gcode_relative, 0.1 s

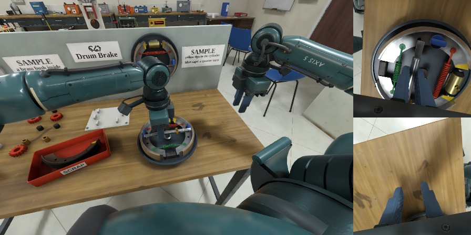R 326 -414 144, 0 0 -100, -95 31 0, 30. L 385 -133 93, 0 0 -100, 96 -30 0, 10. Base. Head -29 43. Camera 102 -40 435, 65 -35 -68, -48 -88 0

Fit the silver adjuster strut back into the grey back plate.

T2 G91 G1 X0.4 Y0.4 Z-3.8 A0.0 B0.0 C0.0 S0.0
